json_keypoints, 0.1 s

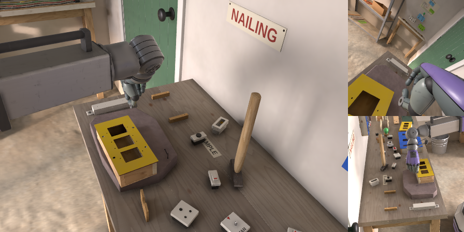R 675 260 128, 0 0 -100, 7 100 0, 0, tips 17 36 104, 19 60 104, 6 36 87, -8 32 78, -19 32 71. Base. Camera 481 -378 601, 37 70 -62, 90 -44 3
{"arm": {"points": [674.3, 260.5, 247.6, 673.8, 250.3, 127.7, 675.2, 270.3, 127.6], "thumb": [17.5, 35.7, 103.9], "index": [18.8, 60.2, 104.2], "middle": [6.2, 36.3, 87.2], "ring": [-8.5, 31.5, 77.9], "little": [-18.5, 32.0, 70.6]}, "base": [0.0, 0.0, 0.000]}

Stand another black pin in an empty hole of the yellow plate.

{"arm": {"points": [676.1, 269.0, 234.7, 677.3, 258.8, 114.8, 675.3, 278.7, 114.7], "thumb": [17.7, 35.9, 104.1], "index": [18.7, 60.5, 104.4], "middle": [6.6, 36.3, 87.1], "ring": [-8.5, 31.5, 77.5], "little": [-17.7, 32.3, 70.9]}}
